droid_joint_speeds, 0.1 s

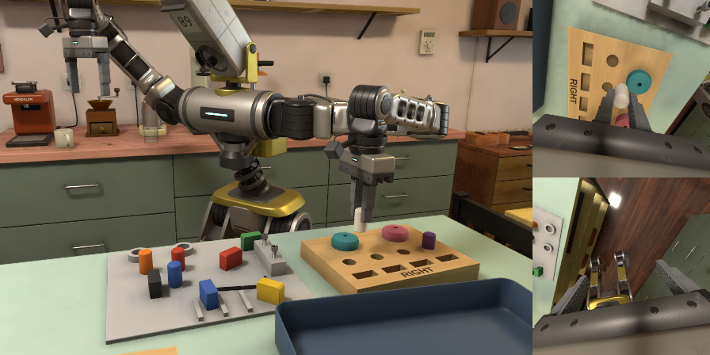R joints 154 38 -120 97 138 -99 50, 358 -186 323, 0 0 -100, 0 -100 0, 110. L joints 86 110 -72 120 -81 102 -23, 248 474 119, 0 0 -100, -55 -83 0, 23. Torso joints 361. Base. Camera 1003 766 408, -80 -54 -27, -56 83 1

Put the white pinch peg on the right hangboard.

[0.00, 0.01, 0.00, 0.00, 0.00, 0.00, 0.00, 0.00, -0.05, 0.47, -0.04, -0.27, -0.07, -0.05, -0.74, 1.00, -0.001, 0.000, 0.000, 0.00]
